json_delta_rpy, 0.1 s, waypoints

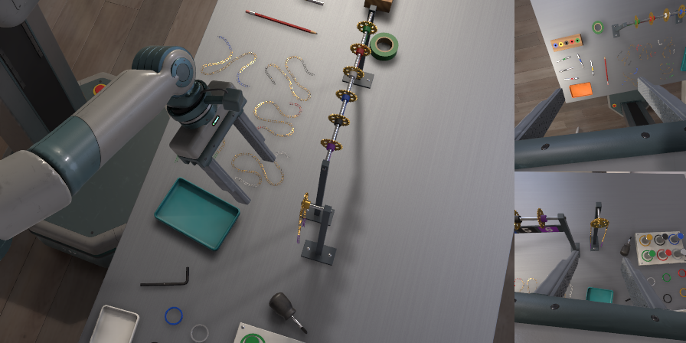R 631 -228 1137, 53 -8 -84, -14 -99 1, 74. L 593 278 1376, 0 0 -100, 0 -100 0, 128. Camera 819 -630 2207, -16 35 -92, 93 36 -2

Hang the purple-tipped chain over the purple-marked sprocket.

{"right": {"position": {"x": 23.4, "y": 0.8, "z": -27.0}, "rotation": {"roll": 0.0, "pitch": -5.6, "yaw": -0.8}}, "left": {"position": {"x": -0.3, "y": -0.3, "z": 0.0}}}
